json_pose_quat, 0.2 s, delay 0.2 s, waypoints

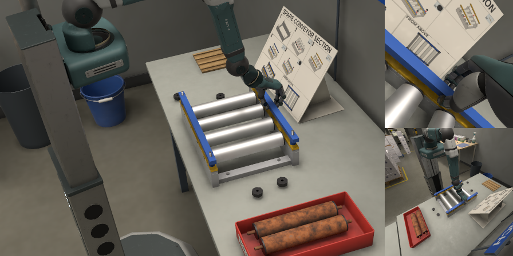R 607 -97 111, 2 -2 -100, 98 -18 2, 17, tips 15 31 124, 23 63 125, 7 63 125. Base. Camera -208 -1425 1220, 28 75 -60, 89 -44 -12
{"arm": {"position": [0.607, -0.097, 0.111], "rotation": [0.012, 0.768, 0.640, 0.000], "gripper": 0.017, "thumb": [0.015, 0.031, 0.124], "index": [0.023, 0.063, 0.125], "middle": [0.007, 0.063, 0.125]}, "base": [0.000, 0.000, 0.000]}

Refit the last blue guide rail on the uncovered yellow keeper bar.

{"arm": {"position": [0.607, -0.097, 0.112], "rotation": [0.013, 0.768, 0.641, 0.000], "gripper": 0.029, "thumb": [0.015, 0.023, 0.124], "index": [0.024, 0.070, 0.125], "middle": [0.007, 0.071, 0.125]}, "base": [-0.001, 0.000, 0.000]}
